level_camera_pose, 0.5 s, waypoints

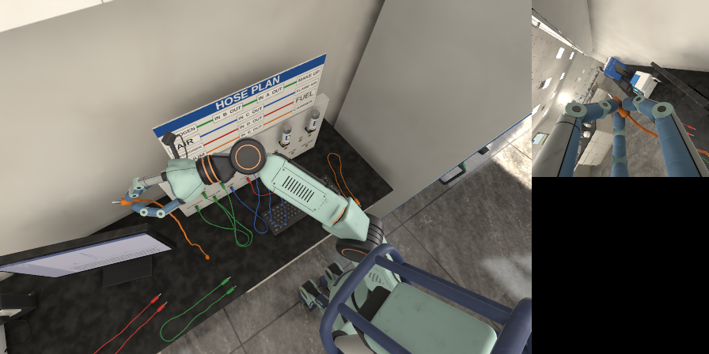R -266 465 191, -93 18 -32, 15 98 10, 10, tips 0 -12 143, 12 5 144, -13 5 144. Base. Camera 1216, 1 89 46, 100 -1 0
R434616298407518468515598510010t500500500i500500500m500500500 B500500500

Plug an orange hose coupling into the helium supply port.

R434616298407518468515598510000t501500500i484499492m515498493
